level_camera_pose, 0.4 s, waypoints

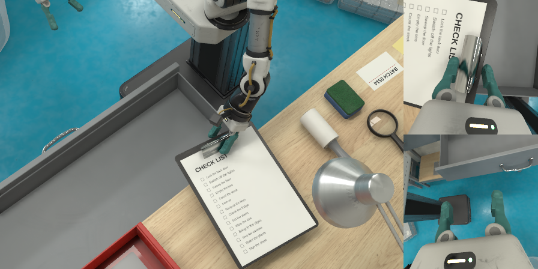R -277 1191 919, 56 65 -51, -68 1 -74, 72. L 132 1239 590, -35 84 -41, -48 21 85, 42. Camera 2180, 6 90 44, 100 -7 0
R431798480556565449432501426072 L533810397465584459452521585042

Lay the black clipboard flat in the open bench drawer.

R431798479 L531808420450584480499523597032
